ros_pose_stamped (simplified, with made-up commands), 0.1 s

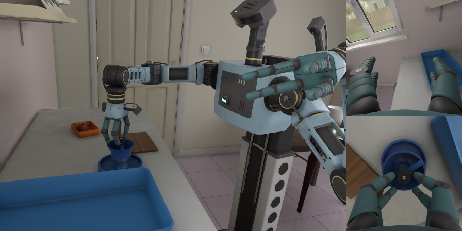R 549 -85 125, 0 1 -100, 68 74 0, 35, tips 18 -26 131, 19 25 131, -19 25 131, -19 -25 131. L 413 439 423, 97 0 -22, -6 -96 -26, 112, tips 19 66 131, 19 -66 131, -19 -66 131, -19 66 131. Base. Camera 757 735 495, -44 -84 -31, -89 44 7
right_pose: {position: {x: 0.5489, y: -0.0846, z: 0.1254}, orientation: {x: -0.362, y: -0.932, z: -0.002, w: 0.003}}
right_gripper: {position: 0.0348}
right_thumb: {thumb_x: 0.0182, thumb_y: -0.0255, thumb_z: 0.1315}
right_index: {index_x: 0.0186, index_y: 0.0255, index_z: 0.1310}
right_middle: {middle_x: -0.0186, middle_y: 0.0251, middle_z: 0.1312}
right_ring: {ring_x: -0.0186, ring_y: -0.0249, ring_z: 0.1309}
left_pose: {position: {x: 0.4134, y: 0.4390, z: 0.4233}, orientation: {x: -0.775, y: 0.104, z: -0.618, w: 0.084}}
left_gripper: {position: 0.1117}
left_thumb: {thumb_x: 0.0186, thumb_y: 0.0661, thumb_z: 0.1310}
left_index: {index_x: 0.0186, index_y: -0.0661, index_z: 0.1310}
left_middle: {middle_x: -0.0186, middle_y: -0.0661, middle_z: 0.1310}
left_ring: {ring_x: -0.0186, ring_y: 0.0662, ring_z: 0.1310}
base: {forward: 0.0000, left: 0.0000, turn_left: 0.000}

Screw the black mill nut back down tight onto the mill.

right_pose: {position: {x: 0.5528, y: -0.0758, z: 0.1258}, orientation: {x: -0.039, y: -0.999, z: -0.003, w: -0.002}}
right_gripper: {position: 0.0344}
right_thumb: {thumb_x: 0.0181, thumb_y: -0.0254, thumb_z: 0.1315}
right_index: {index_x: 0.0186, index_y: 0.0261, index_z: 0.1310}
right_middle: {middle_x: -0.0186, middle_y: 0.0250, middle_z: 0.1313}
right_ring: {ring_x: -0.0186, ring_y: -0.0251, ring_z: 0.1309}
left_pose: {position: {x: 0.4134, y: 0.4391, z: 0.4233}, orientation: {x: -0.775, y: 0.104, z: -0.618, w: 0.084}}
base: {forward: 0.0000, left: -0.0001, turn_left: 0.000}
